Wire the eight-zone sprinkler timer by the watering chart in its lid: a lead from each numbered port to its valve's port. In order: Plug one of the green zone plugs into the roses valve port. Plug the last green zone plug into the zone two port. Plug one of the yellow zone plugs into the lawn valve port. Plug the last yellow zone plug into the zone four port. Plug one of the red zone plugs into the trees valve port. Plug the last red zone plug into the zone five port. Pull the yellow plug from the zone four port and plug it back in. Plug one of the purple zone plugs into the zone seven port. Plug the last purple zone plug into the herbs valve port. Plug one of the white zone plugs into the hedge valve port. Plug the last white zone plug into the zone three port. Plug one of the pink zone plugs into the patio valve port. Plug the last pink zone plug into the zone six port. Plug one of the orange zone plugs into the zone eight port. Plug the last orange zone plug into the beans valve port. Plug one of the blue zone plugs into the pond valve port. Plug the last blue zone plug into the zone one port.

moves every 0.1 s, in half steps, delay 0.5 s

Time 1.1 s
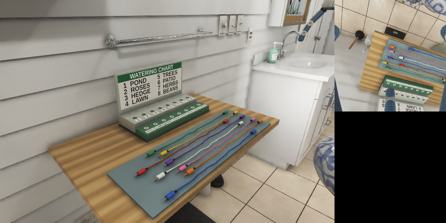C524 R641517439500600501416500445142t500418647i571541647m429541647e668461362

hold
B502504500
B507514500
B514529500
B520541500
B524550501
B526553501
B526553501
B523547500
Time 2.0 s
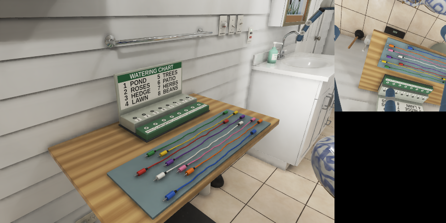C524 R638517439500600501416500445142t500418647i571541647m429541647e666461362

B518537500
B511523500
B505510500
hold
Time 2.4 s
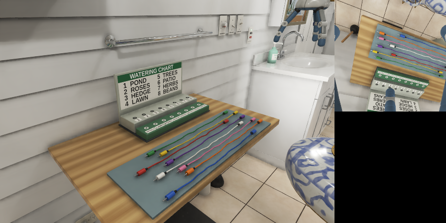C524 R614517435500600501417500445142t500418647i571541647m429541647e645461359

hold
hold
hold
hold
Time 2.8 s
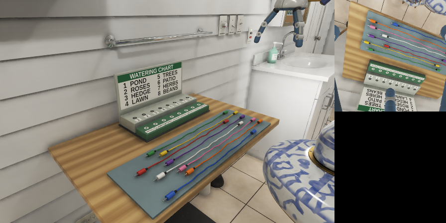C524 R599517433500600501417501445142t500418647i571541647m429541647e627461357

R496504499500504500500
R477526492500520500500t500506500i495497500m505497500
R458552486500536500500t500512500i490494500m510494500
R447564482500546500500t500511500i490494500m510494500
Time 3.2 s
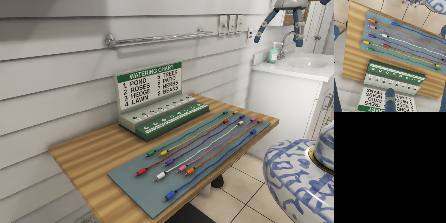C524 R599517433500600501417500445142t500418647i571541647m429541647e627461357

R446566479500548500500t500509499i491495499m509495499
R448564480500546500500t500506500i497498500m503498500
R448564480499546502500i497498500m503498500
R447564482499548502500t500498501i495497501m505497501
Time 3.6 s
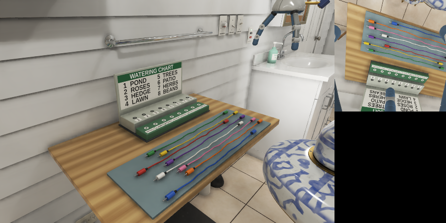C524 R596521432500600501412500453141t500422647i568539647m432539647e626461356

R445566481500548500500t500496500i499499500m501499500
R445566481500548500500t500500499
R450560481499544502500t500507500i494497500m506497500
R470538488499528502500t500503500i500501500m500501500
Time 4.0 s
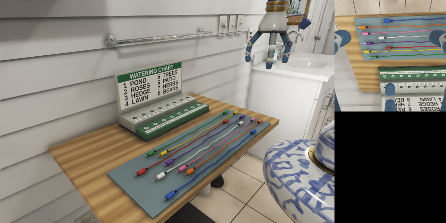C524 R585535428501600500401501485118t500434647i558533647m442533647e624461357

Rt500505500i495498500m505498500
R500500500t500499500i503502500m497502500
R500498500i503501499m497501499
R496500501500502500500t500501500i499499500m501499500
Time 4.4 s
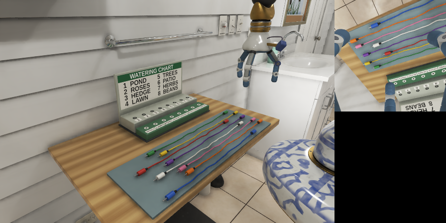C524 R573548424501600500402501519115t500432647i556532647m444532647e619461361

R482506498497514503500t500508500i493495500m507495500
R466514495494526506500t500513500i490494500m510494500
R456518491492532506500t500511500i490495500m510495500
R455518491492534506500i490495500m510495500
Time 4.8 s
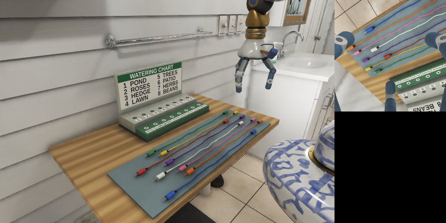C524 R571552423500600500404500527109t500437647i554531647m446531647e617461363

R455518491492534506500t500503500i490494500m510494500
R455518491491532508500t500504500i490494500m510494500
R455518491489532507500t500506500i490494500m510494500
R456518493488534504500t500510500i489494500m511494500
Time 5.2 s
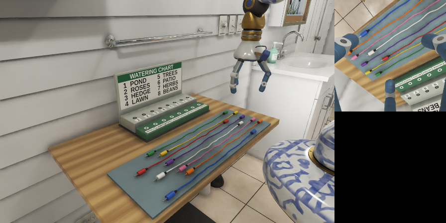C524 R566554423498600497408499539093t500446647i547527647m453527647e615461365

R456518493488534504500t500512500i489494500m511494500
R456520491490532505500t500512500i489494500m511494500
R455518491488532504500t500513500i489493500m511493500
R455518491489532502500t500513500i493496500m507496500
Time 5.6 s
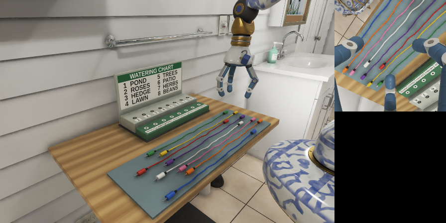C524 R556558420492599491420499560072t500451647i536521647m464521647e610461369

R455518491487532502500t500513499i494497499m506497499
R456518491487532502500t500502499i497498499m503498499
R456520491487532502500t500504498i491494496m509494496
R454520493487532502500t500504500i498499500m502499500
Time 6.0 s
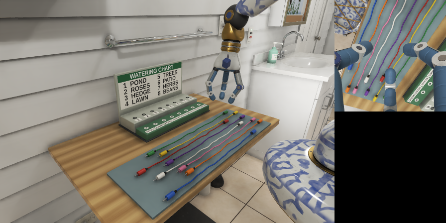C524 R547562418487598486437503577044t500465647i524514647m476514647e604463373

R454518493487532502500t500503501
R456518491485532501500t500503501
R456518491485532501500t500502499i498499499m502499499
R456518491484532499500t500507497i491495496m509495496
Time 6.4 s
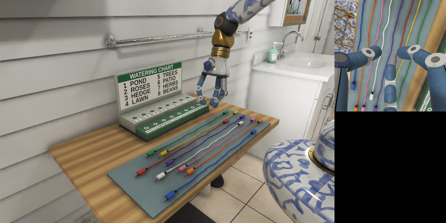C524 R537566417482596480456511589026t500476646i517510646m483510646e598465378

R455518491484530499500t500501500i501500500m499500500
R455518491484530499500
R454520493484530499500
R456518493484530499500
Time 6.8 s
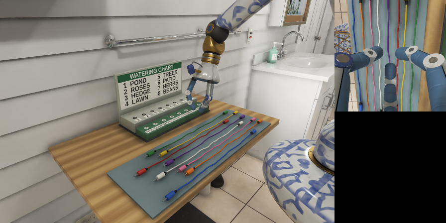C524 R527570415477594475478520595020t500480647i515509646m485509646e592467382

R456518491482530498500
R456518491482530498500
R455520491482530496500
R455520491480530495500
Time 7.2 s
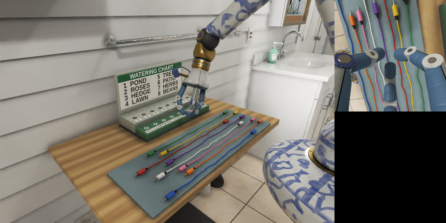C524 R517573413472591469499532595017t500482646i514508646m486508646e586471386

R455522491479532495500
R454530493477534494500
R464546494471538492500
R476556496469540492500
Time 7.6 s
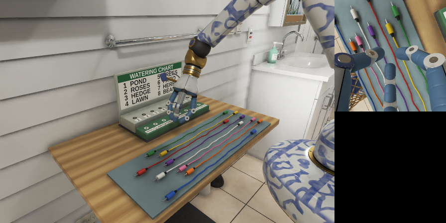C524 R508577411467587464520544588019t500482646i515509646m485509646e580475389

R492540499480528495500
R498516499
R501500498500502500500
hold
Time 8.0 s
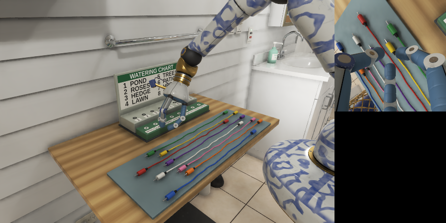C524 R498583409462583459542555572019t500482646i515509646m485509646e573481393

hold
R502500501
hold
R487508494492500493500t500501500i499500500m501500500
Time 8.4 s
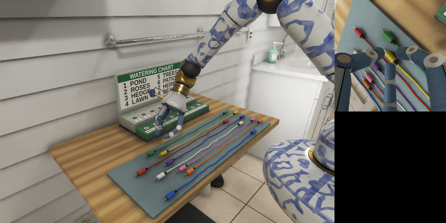C524 R496590408458579455554562557019t500482646i515509646m485509646e569486397

R467520480479502482500t500504499i495497498m505497498
R448532472471504473500t500501500i499500500m501500500
R447538469469506468500t500504499i495497498m505497498
R459536471475506475500t500500501i500500501m500500501
R479532480486504485500t500499500i502501501m498501501
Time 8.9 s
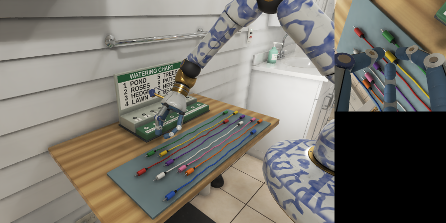C524 R496590408458579455555561557019t500482646i515509646m485509646e569486397

R495522490493502496500t500498501
R501514496498500499500i502501501m498501501
R503508499t500504500i497498500m503498500
Rt500505500i496498500m504498500
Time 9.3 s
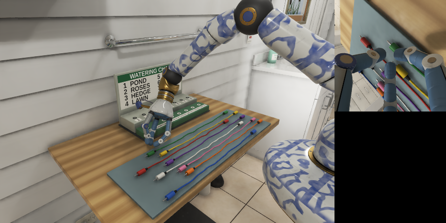C524 R487597402472575441568559543012t500485646i512507645m488507645e558499400

Rt500505500i496498500m504498500
Rt500505500i498499500m502499500
Rt500505500i501500500m500501500
Rt500505500i501501500
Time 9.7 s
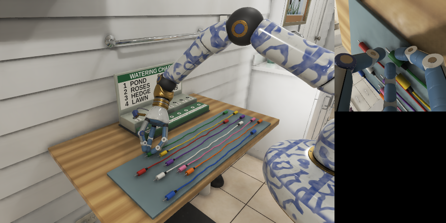C524 R485601400475574437571558540017t500484647i514508646m486508646e554506401

Rt500505500
Rt500502499i495498498m505497498
Rt500502498i493496497m507496497
Rt500502498i492496497m508496497
